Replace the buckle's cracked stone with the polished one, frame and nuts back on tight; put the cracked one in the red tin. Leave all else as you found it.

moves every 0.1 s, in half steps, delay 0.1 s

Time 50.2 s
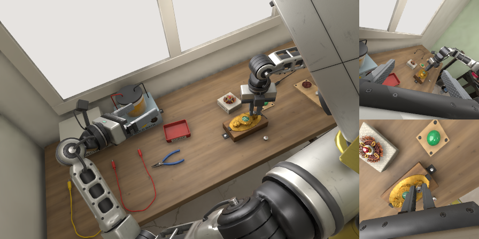C550 R543669388500600500599500516015e614614399 L455612357566521572574466442110e453644271

R500494500500382500500
R500492500500382500500e502480504
R500492500500382500500
R500492500500382500500
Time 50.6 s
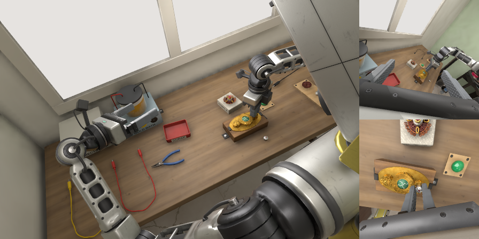C550 R543669388500600500549500587015e614611399 L455612357566521572574466442110e453644271

R500492500500384500500
R500492500500384500500
R500492500500382500500
R500492500500382500500
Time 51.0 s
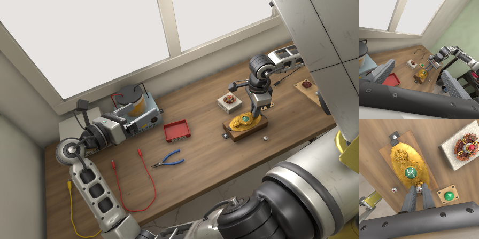C550 R543669388500600500462500593015e614610399 L455612357566521572574466442110e453644271

R500492500500382500500
R500492500500382500500e500480503
R500492500500382500500
R500492500500382500500
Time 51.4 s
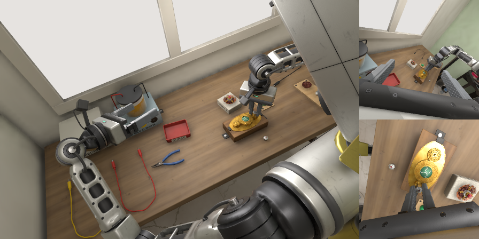C550 R543669388500600500404500528015e614607400 L455612357566521572574466442110e453644271

R500492500500384500500
R500492500500384500500
R500492500500382500500
R500496500500382500500
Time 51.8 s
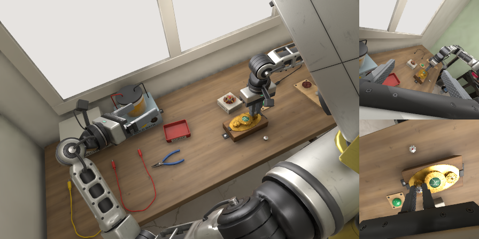C550 R543668388500600500418500443015e614606400 L455612357566521572574466442110e453644271

R501504498498382499500
R501502498500392500500
R501500498500432500500
hold
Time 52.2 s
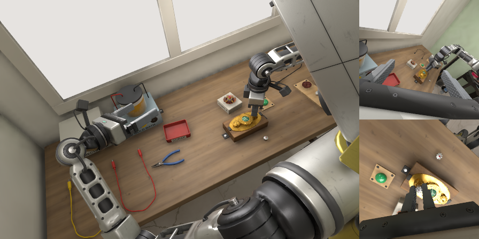C550 R543668388500600500477500403015e614605400 L455612357566521572574466442110e453644271

hold
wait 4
R501502498
hold
R500500500
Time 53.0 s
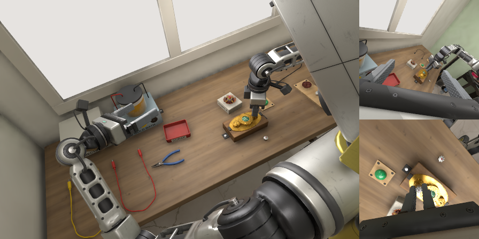C550 R543668388500600500479500402015e614605400 L455612357566521572574466442110e453644271

hold
R500496500500502500500
R501480498500520500500
R507466495500544500500e507478501
R522470484500566500500
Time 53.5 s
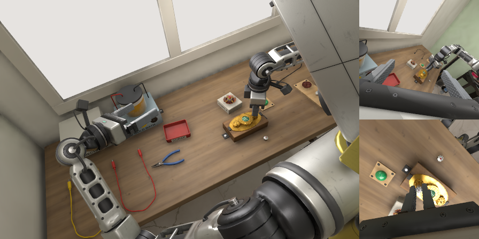C550 R543665387500600500468500405015e615603400 L455612357566521572574466442110e453644271

R535484472500582500500
R546494466500596500500
R553498461498606499500
R551502460498608499500
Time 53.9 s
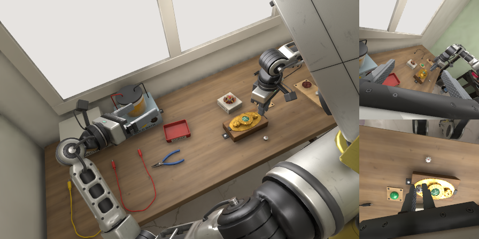C550 R552662381500600500417500445015e623603399 L455612357566521572574466442110e453644271

R547508464500608500500
R538522472500610500500e529510491
R526536480498610499500
R513550488500608500500
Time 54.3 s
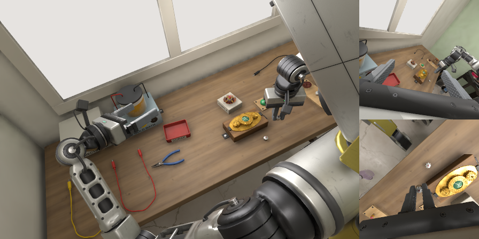C550 R561666374500600500403500525015e629606397 L455612357566521572574466442110e453644271

R507560495500606500500
R503558500500596500500
R500552500502580501500
R500542500502546501500
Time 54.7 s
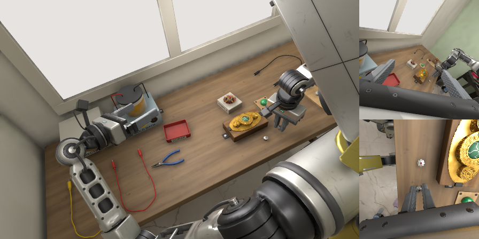C550 R563678373500600500446500584015e630614395 L455612357566521572574466442110e453644271

R500530500500516500500
R500516500
hold
hold
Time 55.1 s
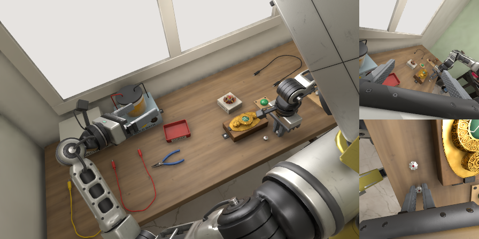C550 R563683373500600500459500591015e630616395 L455612357566521572574466442110e453644271

R500502500500500500516 L520512507499498504460
R500498500 L545526516496498510500
R499476502500502506500 L568540523494498516500
R496448502502510513500e520472499 L581548526494496519500
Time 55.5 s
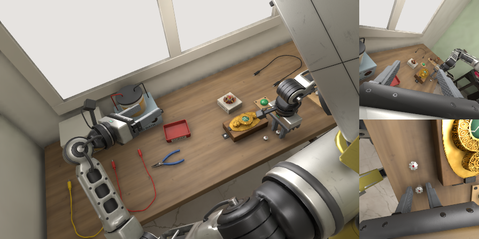C550 R563683373500600500459500591031e631616395 L461616359564526572577469444070e455647269

R493434502503524527500 L588552527493496520500
R489430506504536541513 L591554530491496522500e517520505
R491438522502542549500 L593554531491496522500
R491448537498544551500 L591554530491498519500
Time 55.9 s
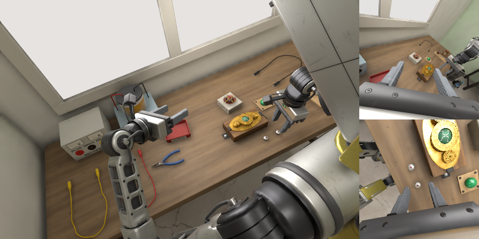C550 R561668374476597505480490597044e646609389 L481628366556540572583479448070e459651270

R493462553492542552500 L590554528491498519500
R494472564489538552500 L590554528490498520500
R498480562490530545500 L590554528488498519500e529520555
R499484550492522533500 L590554528488498519500e538524560
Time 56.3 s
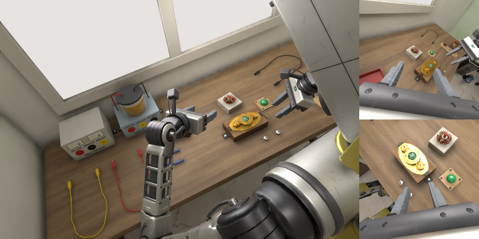C550 R560660386444582512514495599044e663605376 L502640372548553570586488450070e463655279

R499490526496512520500 L590554528488498519500e542520564
L590554528488500519500e547518565
L584552526490500518500
L574546522490500515500
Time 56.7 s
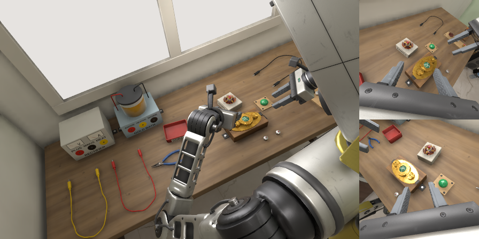C550 R559658391435575515522500597044e665604374 L522652379539565565587496452070e473659293

L555532516491500511500
L536520510495500506500
L519512506497500503500
hold
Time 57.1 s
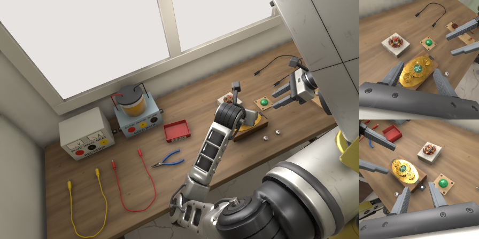C550 R559659391435575515522500598044e665604374 L533659382534571561588500452070e479660300

hold
hold
hold
L502522510
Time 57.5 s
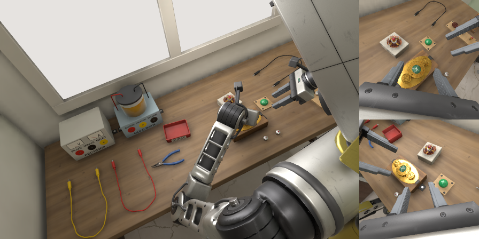C550 R559659391435575515522500598044e665604374 L533659382534572561588500452070e479660300

L505542518
L507546517
L507540514
L505536510
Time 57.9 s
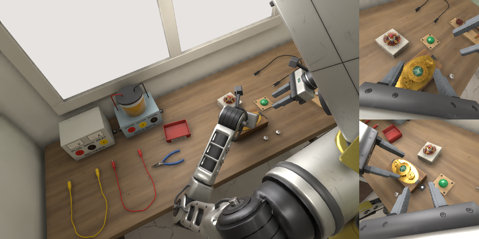C550 R559659391435575515522500598044e665604374 L534668386534572561588500452070e481661298

L503528505
L500516503
hold
hold
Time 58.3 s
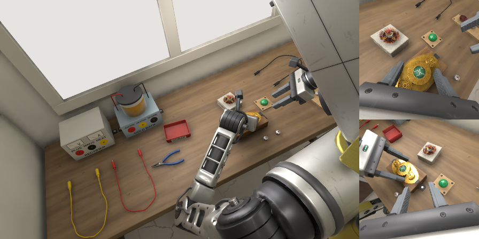C550 R559659391435575515522500598044e665604374 L535672386534572561588500452070e482662297

L500500500500500500460
L500500500500500500460
L500500500500500500460
L500500500500500500490
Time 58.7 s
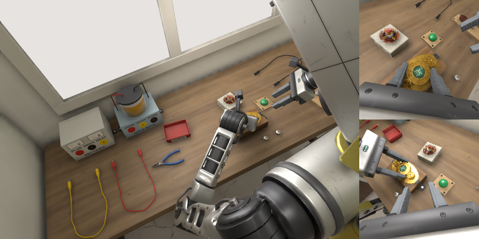C550 R559659391435575515522500598044e665604374 L535672386534572561588500452051e482662297

L500500500500500500490
L500500500500500500490
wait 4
L498484499500498500500
L498466499
L499458502502498501500
L499458502500496500500
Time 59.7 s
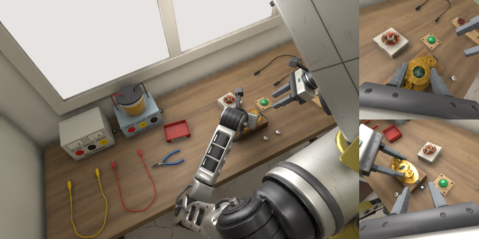C550 R559659391435575515522500598044e665604374 L535666386533571562588500453051e481661299

L496450502500496500500
R496500499 L489444498500496500500
R477500493 L467450492500494500500e489488512
R454498486 L443462489500494500500
